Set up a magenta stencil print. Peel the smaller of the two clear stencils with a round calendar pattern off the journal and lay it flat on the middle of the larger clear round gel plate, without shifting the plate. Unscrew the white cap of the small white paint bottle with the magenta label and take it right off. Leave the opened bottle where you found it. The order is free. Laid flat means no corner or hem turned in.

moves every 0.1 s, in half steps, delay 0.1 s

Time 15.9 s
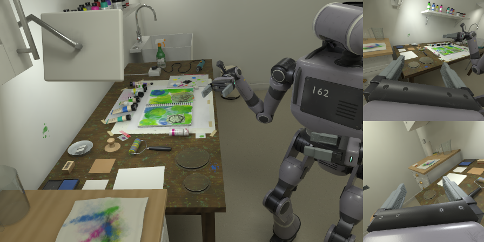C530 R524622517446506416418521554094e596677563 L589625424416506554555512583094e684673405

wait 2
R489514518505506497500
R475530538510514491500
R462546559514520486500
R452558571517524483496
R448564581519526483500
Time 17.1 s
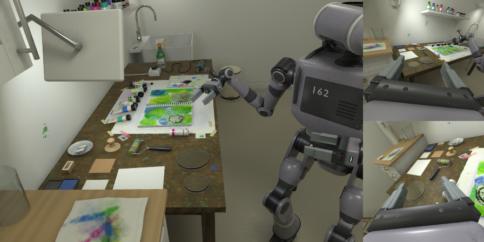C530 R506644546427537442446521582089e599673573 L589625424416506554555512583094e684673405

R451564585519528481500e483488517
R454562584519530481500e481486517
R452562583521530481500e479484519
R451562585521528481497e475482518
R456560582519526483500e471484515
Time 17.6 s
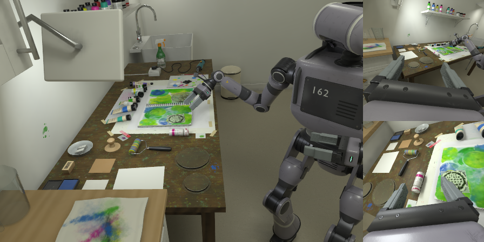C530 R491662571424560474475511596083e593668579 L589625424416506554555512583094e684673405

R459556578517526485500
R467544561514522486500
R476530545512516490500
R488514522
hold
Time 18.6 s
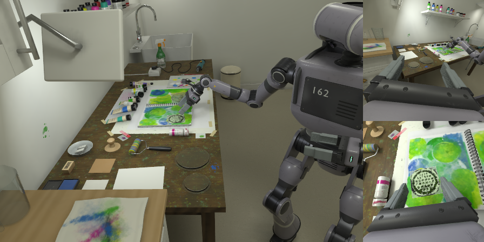C530 R480675587429571496494500600083e587664582 L589625424416506554555512583094e684673405

R454532494500496500500
R466534496
R480532499
R492524499
R498516500
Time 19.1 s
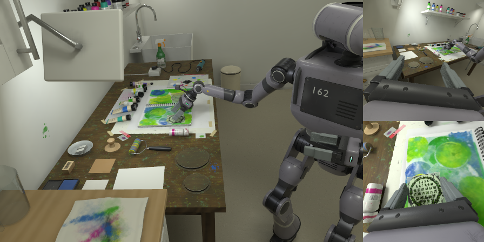C530 R472684587430571494492500600083e580663580 L589625424416506554555512583094e684673405

R502512500
R502510500
hold
hold
hold
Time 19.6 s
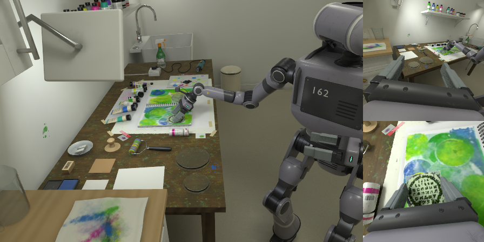C530 R472686587430571494492500600083e580664579 L589625424416506554555512583094e684673405

R500502500
R500508500
R500512500
R500514500500500500497
R500516500
R500518500
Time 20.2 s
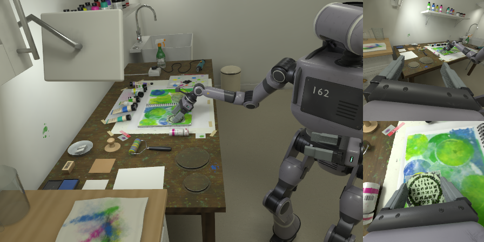C530 R472686587429570494492500600083e581664579 L589625423416506554555512583094e684673405

R500518500501500496509
hold
hold
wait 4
R500518500498500498500
R500518500498500498490
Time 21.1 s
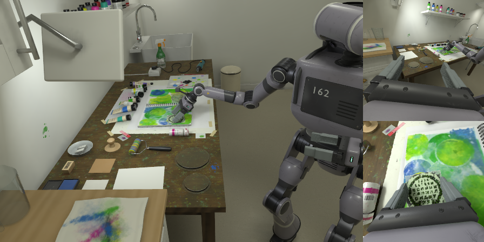C530 R472686587429570494492500600082e581664579 L589625423416506554555512583094e684673405

R500516500501500496490
R500518500501500496490
hold
hold
R502518500498500498490
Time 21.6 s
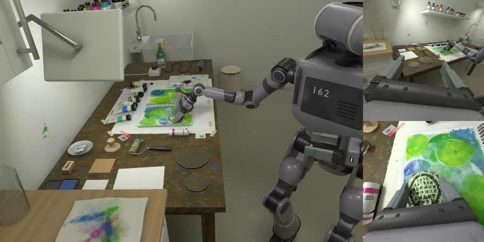C530 R471686587429570494492500600073e581664579 L589625423416506554555512583094e684673405

R502518500498500498490
R502518500499500496490
hold
hold
R502518500499500496490
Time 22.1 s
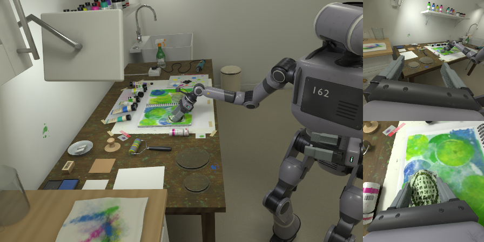C530 R471686587428570494491500600064e581664579 L589625423416506554555512583094e684673405

R502518500499500496490
R502518500499500496490
R502518500499500496490
R502518500499500496490
hold
hold
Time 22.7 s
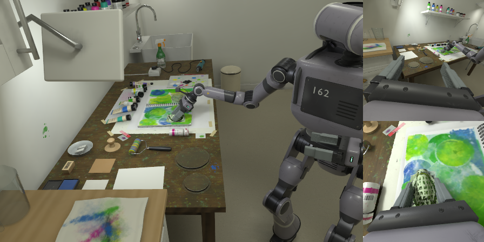C530 R471686587429570494491500600046e581664579 L589625423416506554555512583094e684673405

R502518498499500496492
hold
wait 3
R500502500500500498500
R500498498499500496500
R500484498498500498497
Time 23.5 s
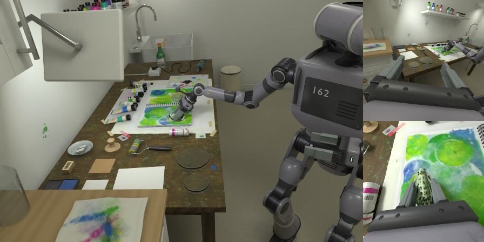C530 R472686587429570494491500600038e581664580 L589625423416506554555512583094e684673405

R500470500498500498496
R500458500500500498509
R498454500
R500470500
hold
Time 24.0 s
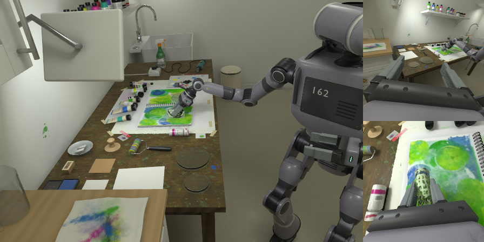C530 R472677587430571494491500600037e579661582 L589625424416506554555512583094e684673405

R500500500
hold
R500500500
R501494494 L500500500
R505476483
R508460463500498500500
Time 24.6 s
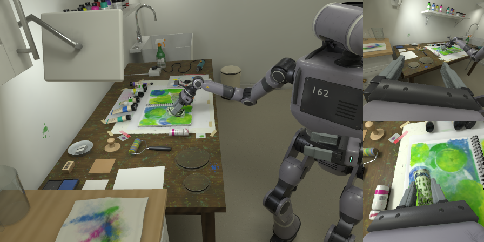C530 R472675586430571494491500600037e579660582 L589625424416506554555512583094e684673405

R512452437
R518458416500496500500
R522472402500496500500
R523486396500496500500
R524496392500496500500
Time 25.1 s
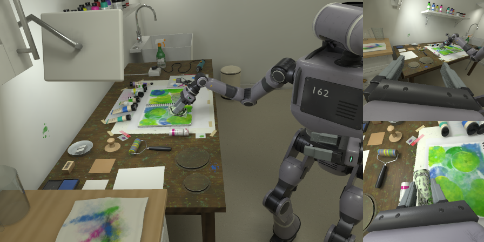C530 R476666566430571492489500599037e578661581 L589625424416506554555512583094e684673405

R524500392500496500500e490516474
R524500392500496500500e485514471
R524500392498496500500e481512470
R524500394498494500500e479508470
R524500394500494500500e473508465
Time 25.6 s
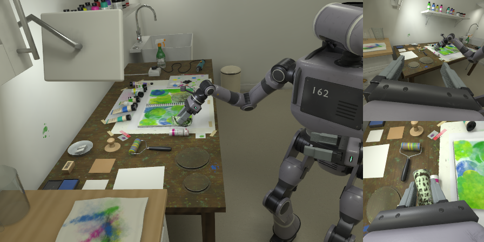C530 R483665535430571489485501599037e574665573 L589625424416506554555512583094e684673405

R524500392e467500468
R524504392500496500500e458482487
R523510398500496500500e453466500
R522522406500496500500e456470495
R520536416500496500500e463478490
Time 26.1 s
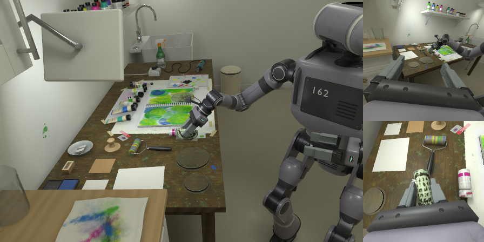C530 R488667510430571488482500598037e565662570 L589625424416507554555512583094e684673405

R516546430e471482489
R511544449e478484496
R507532469498498500500e484482501
R504516487e491488505
hold
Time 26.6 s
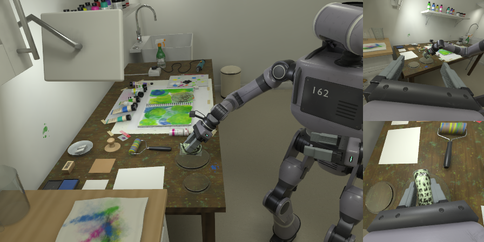C530 R491677496431571486481500598037e558657567 L589625424416506554555512583094e684673405

hold
R504512499e492488509
R509524495e486476514
R511528494e481470515
R509526493500500500540e482470511
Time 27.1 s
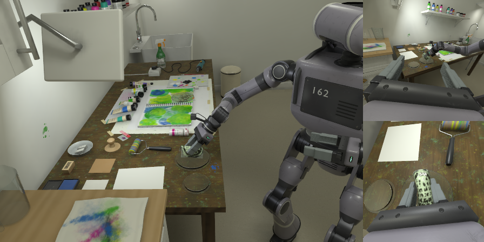C530 R493680495431571486480501598037e556654569 L589625424416506554555512583094e684673405

R507516497500500500540e489480506
R502506500500500500540
R500500500500500500540
R500500500500500500519
hold
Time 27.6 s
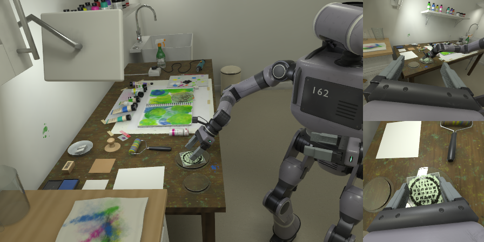C530 R494683494431571486480501598077e554650571 L589625424416506554555512583094e684673405

hold
hold
hold
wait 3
R500480502
R497458506500500498500
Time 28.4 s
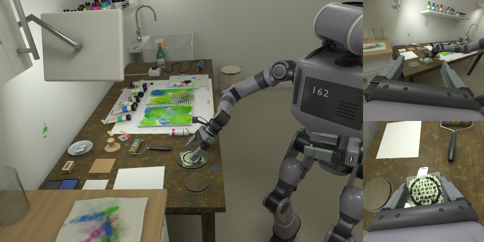C530 R494683494431571486480501598082e554650571 L589625424416506554555512583094e684673405

R489444529501504492500
R483448556503508484497
R476468581502512478500
R474492595503514472500
R471504599503514472500
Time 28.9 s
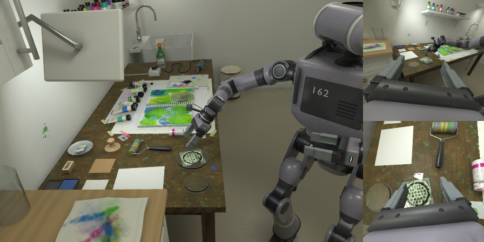C530 R491672505438577490486502599082e551640577 L589625424416506554555512583094e684673405

R471508599503516472500
R473506599503516472500
R476506597503514472497
R476506595503514472500
R477506587502514474500
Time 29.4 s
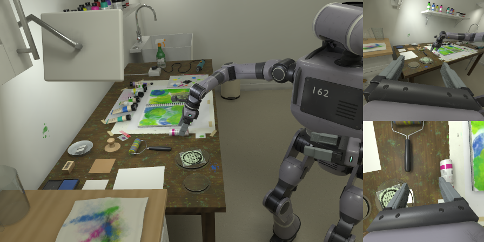C530 R484673531459591498499502600076e553623587 L589625424416506554555512583094e684673405

R483504568501510480500
R488502547500508486500
R494502525
hold
hold
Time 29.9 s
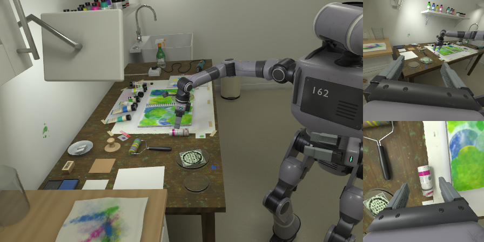C530 R480674547474597501508501600076e553620588 L589625424416506554555512583094e684673405

hold
R493522503502498500495
R487544506
R483558507500498500493
R483560505
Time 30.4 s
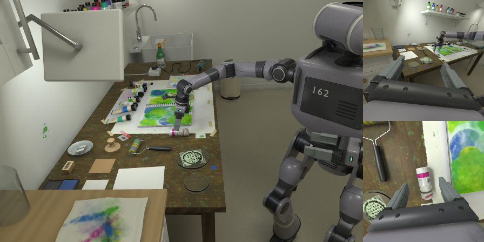C530 R478679548474596502507500600076e552622587 L589625424416506554555512583094e684673405

R486554502500500500493
R488542500
R494524501500500500493
hold
R500500500
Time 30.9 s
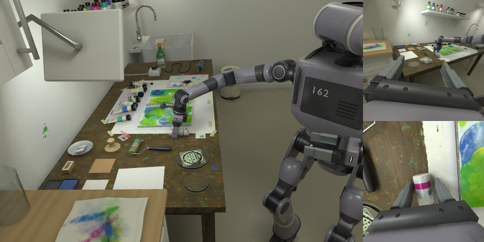C530 R475691548474597502507500600055e552631583 L589625424416507554555512583094e684673405

R500500500500500500493
R500500500
R500500500500500500493
hold
R500500500500500500493
